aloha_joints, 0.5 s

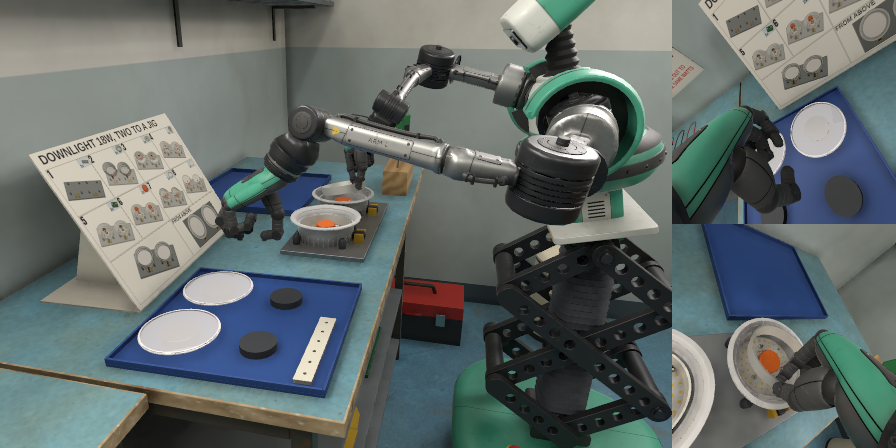R joints 118 10 -103 96 75 -102 129, 512 11 877, 0 0 -100, 71 -71 0, 0, tips 15 42 124, 16 53 125, 6 45 63, -10 43 56, -22 42 51. L joints 82 78 -60 91 72 -65 24, 591 469 904, -1 0 -100, -98 -18 1, 14, tips 17 -26 106, 18 -68 108, 6 -44 74, -10 -40 66, -21 -39 59. Torso joints 161. Base. Camera 279 1169 1229, 22 -91 -36, -97 -24 0
[1.432, 1.359, -1.047, 1.585, 1.253, -1.134, 0.413, 0.15, 0.017, -0.026, 0.106, 0.018, -0.068, 0.108, 0.006, -0.044, 0.074, -0.010, -0.040, 0.066, -0.021, -0.039, 0.059, 2.058, 0.168, -1.805, 1.678, 1.303, -1.773, 2.244, 0.00, 0.015, 0.042, 0.124, 0.016, 0.053, 0.125, 0.006, 0.045, 0.063, -0.010, 0.043, 0.056, -0.022, 0.042, 0.051, 0.161, 0.000, 0.000, 0.000]

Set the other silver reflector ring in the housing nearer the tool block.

[1.432, 1.359, -1.047, 1.585, 1.253, -1.134, 0.413, 0.15, 0.017, -0.026, 0.106, 0.017, -0.068, 0.108, 0.006, -0.043, 0.074, -0.010, -0.040, 0.065, -0.021, -0.039, 0.059, 2.038, 0.163, -1.818, 1.674, 1.285, -1.762, 2.256, 0.00, 0.021, 0.069, 0.111, 0.023, 0.026, 0.111, 0.006, 0.045, 0.063, -0.010, 0.043, 0.056, -0.022, 0.042, 0.051, 0.161, 0.000, 0.000, 0.000]
